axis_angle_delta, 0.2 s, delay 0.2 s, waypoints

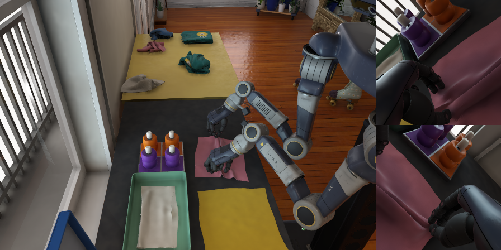R 407 -294 41, 0 -1 -100, 99 16 0, 0, tips 16 39 123, 24 50 125, 7 51 124, -11 43 56, -22 42 51. L 420 -103 18, 1 0 -100, -99 14 -1, 36, tips 15 -21 125, 24 -72 126, 6 -72 125, -10 -40 66, -22 -39 59. Base. Camera 579 713 848, -4 -80 -60, -100 5 0

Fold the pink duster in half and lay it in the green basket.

right position: 0.0 0.0 -0.1; rotation: 0.86 -0.51 0.00 0.4; thumb: 0.1 1.4 -0.5; index: -0.2 -0.7 -0.3; middle: -0.1 -0.5 -0.3; ring: 0.0 0.0 0.0; little: 0.1 -0.1 0.1
left position: -0.6 0.1 0.0; rotation: -0.39 -0.92 0.08 0.6; gripper: 2.1; thumb: 0.0 -0.7 0.0; index: 0.0 1.0 0.0; middle: 0.0 0.8 0.0; ring: 0.0 0.0 0.0; little: 0.1 -0.1 -0.1
base: 0.0 0.0 0.0
